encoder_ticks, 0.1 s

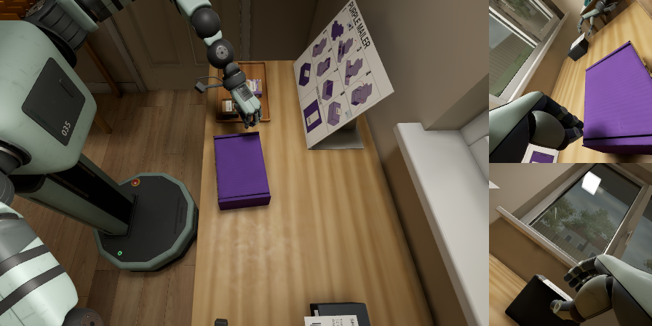R joints 70 49 32 35 -68 7 -40, 642 -446 866, 77 32 -55, 57 1 82, 32, tips 13 17 105, 17 62 105, 4 62 105, -10 62 102. L joints 111 39 60 105 28 2 -71, 539 71 912, 9 -10 -99, -65 74 -13, 0, tips 11 -34 103, 18 -40 105, 4 -41 105, -11 -42 102. Torso joints 686. Base. Camera 526 -364 1476, 0 48 -88, 100 -1 0
2843,2607,2407,2441,1274,2127,1593,32,13,17,105,17,62,105,4,62,105,-10,62,102,3314,2488,2736,3242,2364,2072,1242,0,11,-34,103,18,-40,105,4,-41,105,-11,-42,102,686,0,0,2048

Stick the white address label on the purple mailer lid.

2700,2549,2664,2254,1301,1964,1603,32,13,17,105,17,61,105,4,62,105,-10,63,102,3314,2488,2736,3242,2364,2071,1242,0,11,-36,102,18,-41,105,3,-40,105,-11,-42,102,686,0,0,2048
